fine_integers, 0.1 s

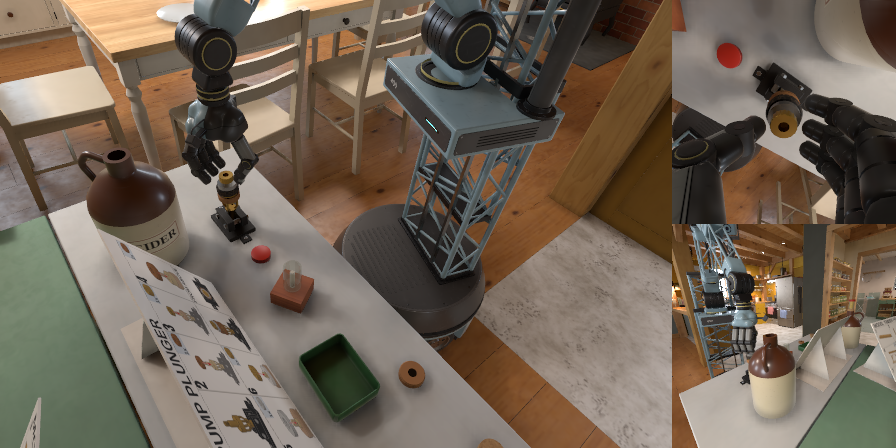R 650 99 168, 0 0 -100, 76 -65 0, 40, tips 0 -33 175, 30 30 178, 0 31 178, -30 31 178. Camera 710 849 767, -29 -63 -72, -94 34 7
64954,9942,16835,-28476,-13206,13,4018,0,-3271,17542,3034,3029,17785,0,3077,17794,-3034,3073,17776

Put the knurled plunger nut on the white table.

64964,9954,16820,-30689,-6595,5,4032,0,-3280,17534,3034,2994,17790,0,3049,17786,-3034,3080,17769
